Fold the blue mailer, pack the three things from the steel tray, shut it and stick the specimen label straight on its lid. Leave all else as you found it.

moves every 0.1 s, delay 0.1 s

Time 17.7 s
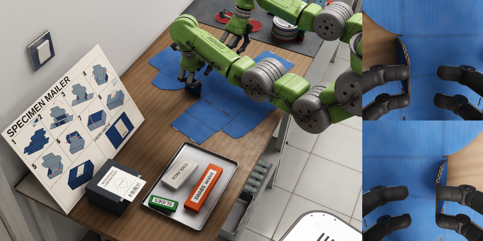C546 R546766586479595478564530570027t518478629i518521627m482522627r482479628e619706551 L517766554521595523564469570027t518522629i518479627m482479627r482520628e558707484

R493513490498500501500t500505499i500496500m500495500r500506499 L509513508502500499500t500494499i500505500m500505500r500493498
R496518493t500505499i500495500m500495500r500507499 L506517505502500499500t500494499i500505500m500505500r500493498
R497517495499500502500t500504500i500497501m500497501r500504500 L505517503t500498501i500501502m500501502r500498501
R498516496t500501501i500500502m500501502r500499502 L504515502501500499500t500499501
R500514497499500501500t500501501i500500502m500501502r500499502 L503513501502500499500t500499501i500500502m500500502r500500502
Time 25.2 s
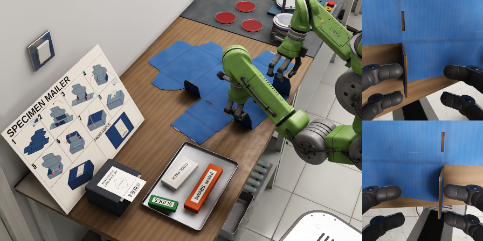C546 R588763555478594476564533570044t518470631i518530630m482532630r482470630e657728522 L551762514523594525563466570044t518530631i518470631m482469631r482530631e590729449

R513494543502500498500 L458494485498500502500
R511500550 L451501486498500502500
R508507552502500498500e488488528 L449508488498500502500
R505513550502500498500 L450514491498500502500
R502521548503500498500 L452521494498500502500e470492510
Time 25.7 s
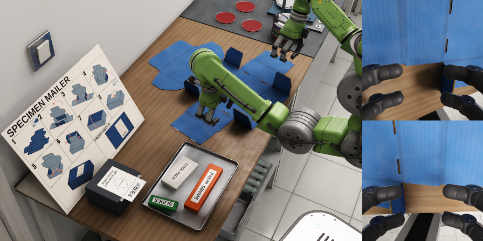C546 R593763579480595478565530570044t518470631i518530630m482530630r482470630e653722532 L529763508521595522564469570044t518530631i518470631m482470631r482530631e580724453

R499527546e492502516 L454527498499500503500e470493510
R497528544503500499500 L456529500499500503500
R497527539 L461527500
R498524524 L477524500
R499521506 L494520501
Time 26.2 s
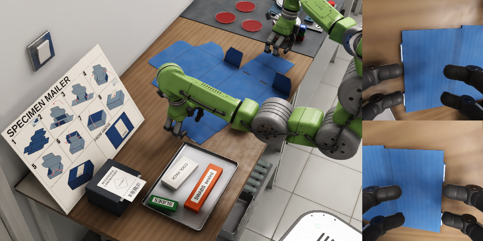C546 R592777602483596480565527571044t518470631i518530630m482530630r482470630e645720548 L505777507520596519565472571044t518530631i518470631m482470631r482530631e563721458

R498511496 L504511502500500502500
R497502493 L507502504
R495500493 L508501505
R494498494 L506499506
R496493495 L504493505
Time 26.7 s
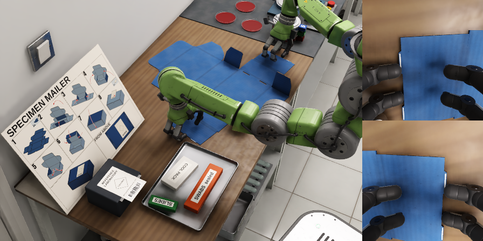C546 R590781600483597481565526571047t518470631i518533631m482530630r482470630e645722548 L507781509518597519565474571047t518530631i518467630m482470630r482530631e563723459

R497487496 L503487504
R497483495i500494499m500498500 L504483503i500505500
R497483494i500493499 L506483503i500507500
R496484493i500492499m500497499 L507484505i500508499m500503499
R494485492i500491498 L508485506i500510498
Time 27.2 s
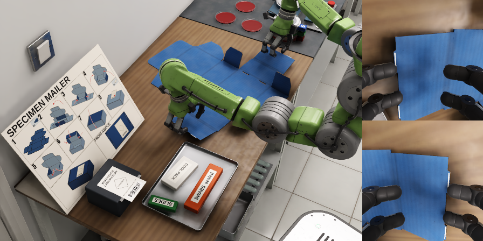C546 R589774599482597482565525571049t518470631i518535631m482532631r482470630e644720548 L507774510517597519565474571051t518530631i518463633m482469631r482530631e564721459

R493486491i500490498 L509486508i500512497
R492487489i500489498 L509486509i500513497m500500501
R491489488i500488497m500500501 L511488510i500514496
R490491488i500487498 L512490511i500514496
R489492487 L513492512i500514497
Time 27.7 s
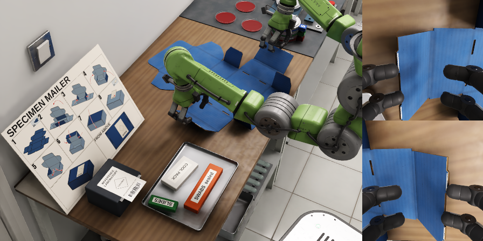C546 R585766595482597482566525571045t518470631i518531629m482530631r482470630e643717546 L511766514517597519565474571045t518530631i518469629m482471631r482530631e565718461

R489494486i500490500 L512494512m500499500
R489495486i500494501 L512495512i500506501
R491495488i500498502 L510495509i500501503
R500493498498500501500i500501503 L502492500501500499500i500498504
R510493508i500503502 L492492490502500498500i500496504
